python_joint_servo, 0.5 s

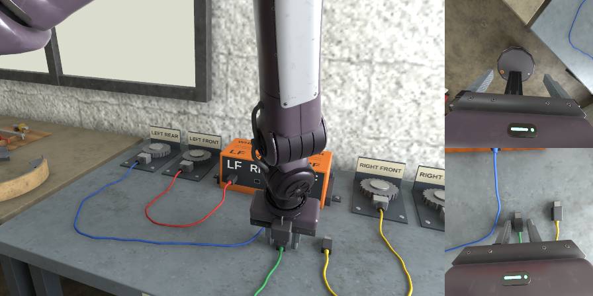R joints 12 119 -81 108 1 -1 123, 251 -631 839, 37 -21 -91, -51 -86 0, 34. L joints 137 12 -106 124 -58 35 -155, 307 -15 1062, 0 0 -100, 0 -100 0, 110. Torso joints 728. Base. Camera -225 -390 1242, 90 -22 -38, -24 -97 1
right.servo_j([0.210, 2.083, -1.416, 1.884, 0.024, -0.022, 2.142])
right.gripper.move(0.034)
left.servo_j([2.399, 0.210, -1.847, 2.158, -1.015, 0.617, -2.701])
left.gripper.move(0.110)
torso.move(0.728)
base.move(0.000, 0.000, 0.000)

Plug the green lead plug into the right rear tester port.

right.servo_j([0.211, 2.087, -1.406, 1.887, 0.012, -0.020, 2.145])
right.gripper.move(0.000)
left.servo_j([2.398, 0.208, -1.848, 2.156, -1.015, 0.617, -2.701])
